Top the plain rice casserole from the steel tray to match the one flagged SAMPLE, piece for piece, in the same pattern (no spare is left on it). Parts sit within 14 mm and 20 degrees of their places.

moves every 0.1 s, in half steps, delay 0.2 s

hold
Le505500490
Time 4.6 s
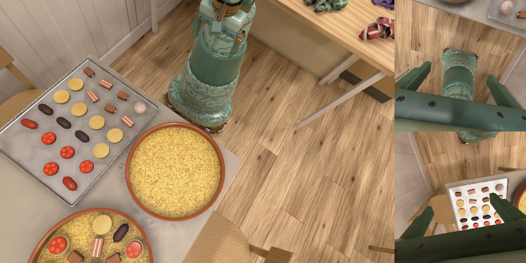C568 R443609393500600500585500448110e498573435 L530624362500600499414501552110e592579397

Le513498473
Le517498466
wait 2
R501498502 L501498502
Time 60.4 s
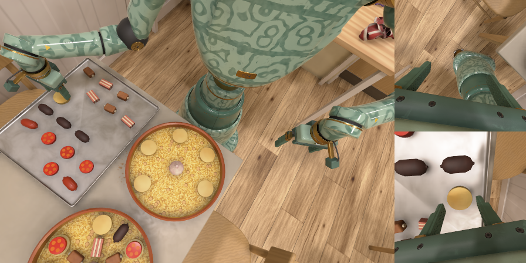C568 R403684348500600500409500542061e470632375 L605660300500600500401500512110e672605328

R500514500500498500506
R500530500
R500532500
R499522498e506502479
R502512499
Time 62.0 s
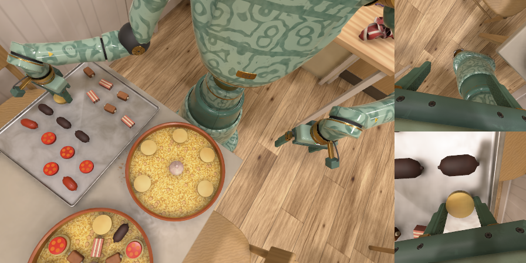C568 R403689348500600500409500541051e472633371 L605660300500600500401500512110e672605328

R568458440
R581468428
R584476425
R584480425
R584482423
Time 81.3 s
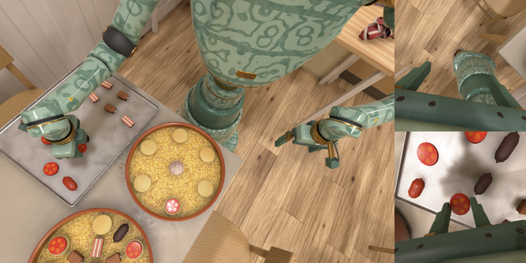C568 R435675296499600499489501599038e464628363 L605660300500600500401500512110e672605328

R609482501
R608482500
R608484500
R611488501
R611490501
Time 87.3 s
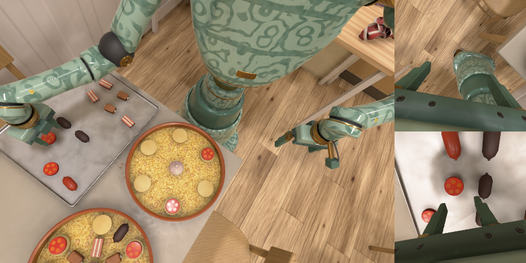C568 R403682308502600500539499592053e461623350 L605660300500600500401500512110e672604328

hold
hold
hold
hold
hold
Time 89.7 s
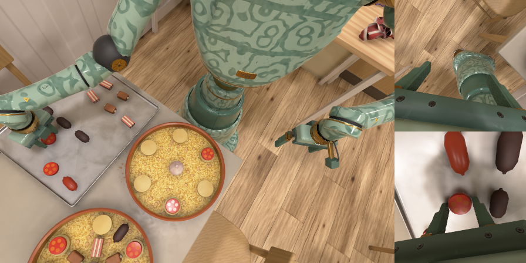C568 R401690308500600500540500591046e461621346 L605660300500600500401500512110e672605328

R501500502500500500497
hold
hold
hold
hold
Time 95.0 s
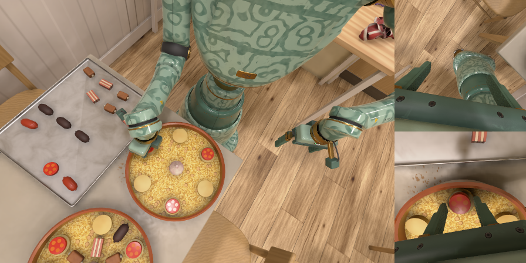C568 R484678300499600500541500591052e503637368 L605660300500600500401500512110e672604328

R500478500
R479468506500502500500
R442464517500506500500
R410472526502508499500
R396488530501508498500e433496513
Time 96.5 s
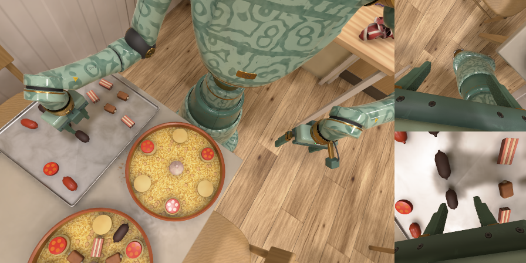C568 R426676317501600500554499584052e476634369 L605660300500600500401500512110e672605328

R446532516499506502500
R477516507
R494502502501500502500
hold
hold
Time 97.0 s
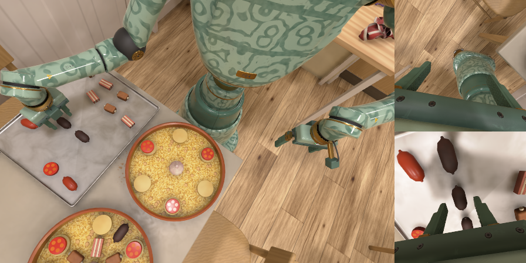C568 R411683322500600500558500582052e469631364 L605660300500600500401500512110e672604328

R500520500500500500483
R499536498500498500500
R501536498
R501526498501498502500
hold
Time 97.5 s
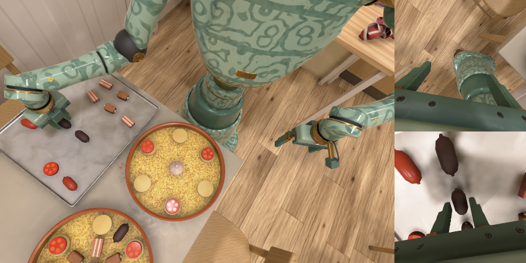C568 R411688321501600500557499582035e470631361 L605660300500600500401500512110e672604328

hold
R498500501
hold
hold
R500498500500500500497
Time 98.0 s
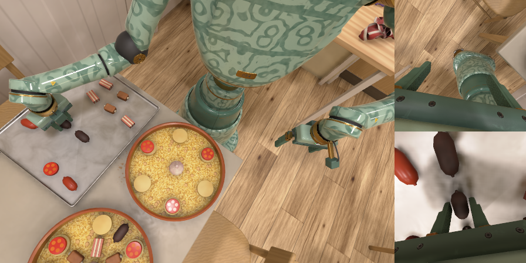C568 R410690322500600500556500583035e471631361 L605660300500600500401500512110e672604328

hold
R501498502500500500497
hold
R500500500500500500497
hold
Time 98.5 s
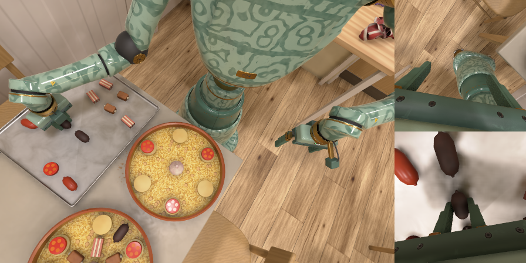C568 R410690322500600501556500583028e471631361 L605660300500600500401500512110e672604328

R500500500500500500497
hold
hold
hold
hold
hold
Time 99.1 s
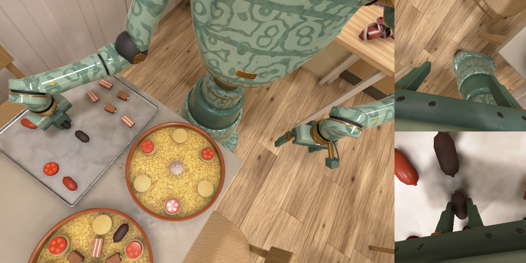C568 R410690322500600501556500583023e471631361 L605660300500600500401500512110e672604328

R502494499
R513468494500506500497
R525442486500510500496e503506518
R547430476500510500509e508506519
R567434464499510498497e512506511
R579442456499512498500e516506504
R584450452499512498500e514506498
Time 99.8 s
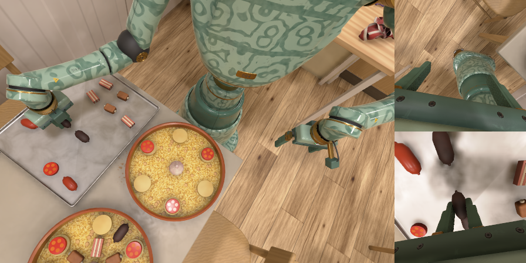C568 R418678317499600500561500579022e473632364 L605660300500600500401500512110e672604328

R587458449501512498496e513504494
R589462449501510498509e513502488
R591466448499510498500e514500483
R593470448499512498497e513498482
R593474448500512500509e514498475
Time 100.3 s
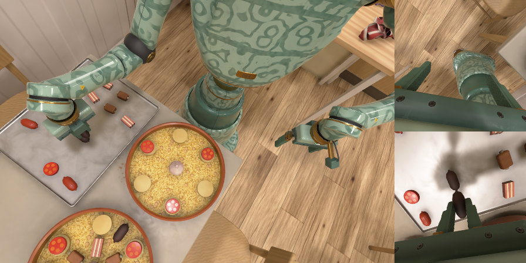C568 R440667305499600500569500572021e477633362 L605660300500600500401500512110e672605328

R593476448500510500500
R593480448499510498500
R592480446499510498500e510492464
R592484446500512500500e505488461
R593488448500512500500e517488458
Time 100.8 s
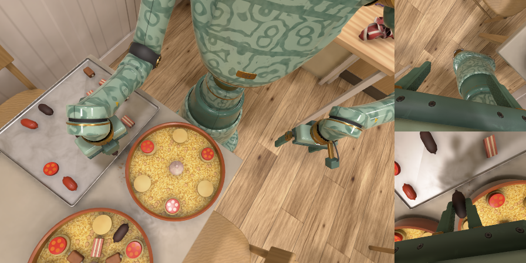C568 R464661290500600500576500565021e481632354 L605660300500600500401500512110e672605328

R595490447499510498500e543490454
R595492447499510498500e567490451
R595496447498510499500e585488454
R595500447498510501500
R593506448498512501500
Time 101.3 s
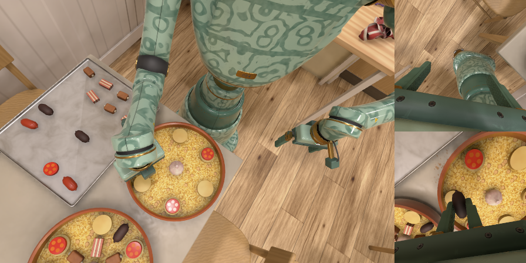C568 R486658277500600501582500558022e489630344 L605660300500600500401500512110e672604328

R593512448498512501500
R590524451498510501500e568470468
R584536452498510501500e535472469
R563550465498510501500e514482477
R541556477498510499500e507490488
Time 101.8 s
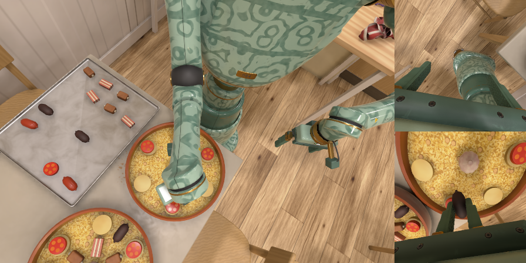C568 R513663262499600501588500548022e513621331 L606660300500600500401500512110e672605328

R520540490e501498496
R505514496498504499500
hold
hold
hold
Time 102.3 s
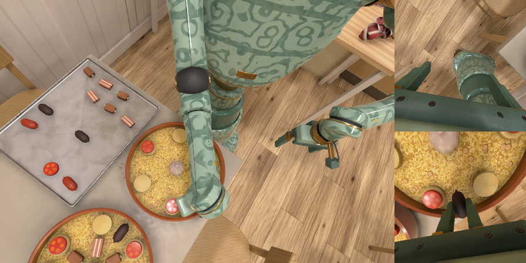C568 R521672258499600500590500543022e514620329 L605660300500600500401500512110e672605328

hold
R501524502e494502502
R501544502499498498500e490502501
R500544500e494502500
R500530500
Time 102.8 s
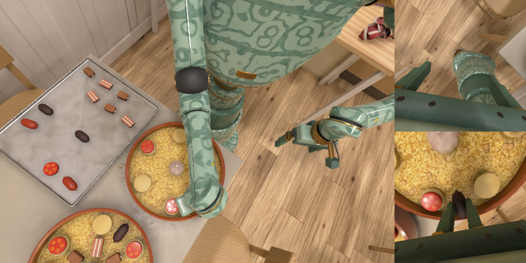C568 R521676258500600500590500543022e513620329 L606660300500600500401500512110e672605328

R501516502
hold
hold
R500502500500500500511
hold
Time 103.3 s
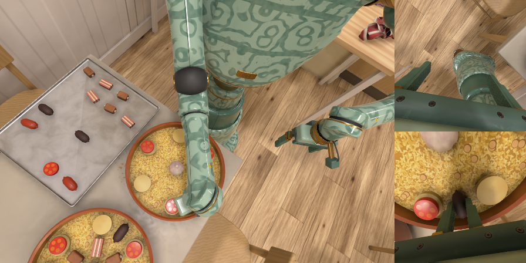C568 R521681258500600500590500543022e513620330 L605660300500600500401500512110e672605328

hold
hold
R501492502
R501466502
R495438504
R467434516500494500500e461514509
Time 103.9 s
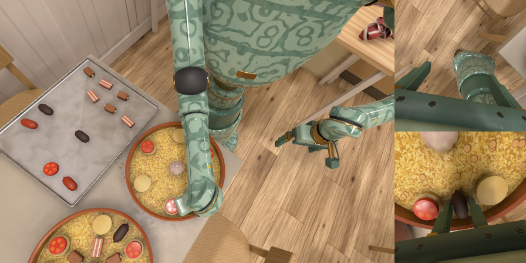C568 R521680258500600500590500543033e513621330 L605660300500600500401500512110e672605328

R437448533502490499500e433526522
R416470548502488499500e420532534
R409486552502486499500e418530541
R406498555502486499500e417524545
R404504555502486501500e420518548
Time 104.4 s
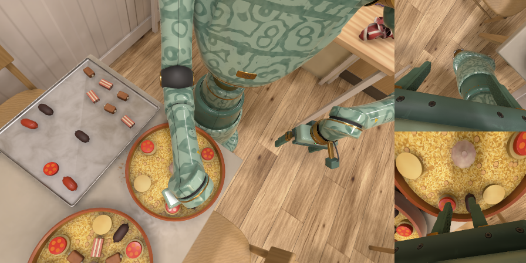C568 R508667265500600499587500550033e497627337 L605660300500600500401500512110e672605328

R401506554502486501500e427514550
R401508554502486499500e432510553
R403512553500488500500e439508553
R405514553500488500500e445504554
R405514553500486500500
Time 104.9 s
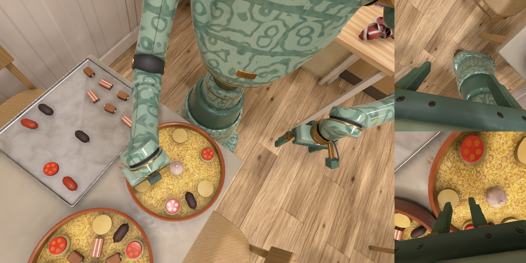C568 R483668279500600500580500560033e479631351 L605660300500600500401500512110e672604328

R405514553500486500500
R405518553501488502500e481504543
R407520552502488501500e498508536
R409522552502486501500e504508528
R409524552501486502500e510506520
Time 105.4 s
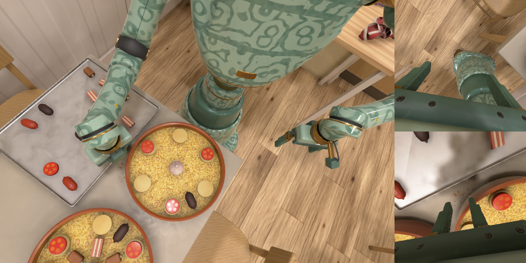C568 R460671292500600499573500569033e472631362 L605660300500600500401500512110e672604328

R407526552501488502500e515506510
R411530551500488500500e511504503
R423534543500486500500e510504493
R439534534501488502500e514502485
R468524520501492502500e513502488
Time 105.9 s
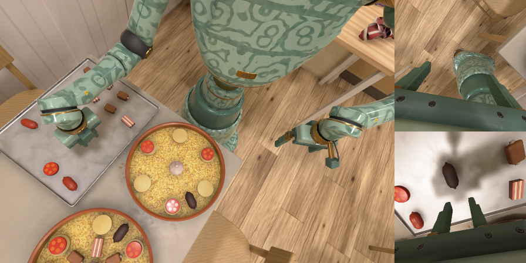C568 R434679307501600500563500578033e474633366 L605660300500600500401500512110e672605328

R490508507
hold
hold
hold
hold
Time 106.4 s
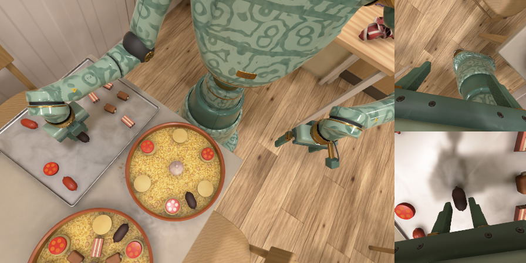C568 R427683311500600500559500581033e475633364 L605660300500600500401500512110e672605328

R502500499
R501502498
hold
hold
hold
R501514502500500500503
